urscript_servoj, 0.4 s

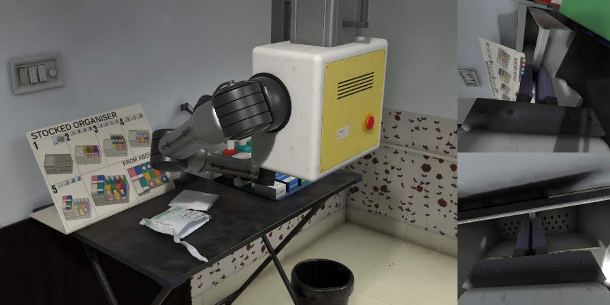R joints 68 31 -81 55 61 -50 30, 740 -298 816, 50 1 -87, 1 -100 0, 2. L joints 63 -9 -117 91 -13 -109 24, 441 -140 843, 99 2 -13, -13 0 -99, 9. Torso joints 312. Base. Camera -679 1087 1467, 63 -71 -33, -75 -66 -1
servoj([1.1809, 0.5374, -1.4071, 0.9563, 1.0605, -0.8808, 0.5276]) # right
rq_move(248) # right
servoj([1.0963, -0.1601, -2.0501, 1.5927, -0.2337, -1.8970, 0.4143]) # left
rq_move(232) # left
set_torso([0.312])
set_base([0.000, 0.000, 0.0000])

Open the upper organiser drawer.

servoj([1.1813, 0.5350, -1.4061, 0.9488, 1.0612, -0.8790, 0.5275]) # right
rq_move(245) # right
servoj([1.0977, -0.1548, -2.0481, 1.6010, -0.2332, -1.8881, 0.4169]) # left
rq_move(191) # left
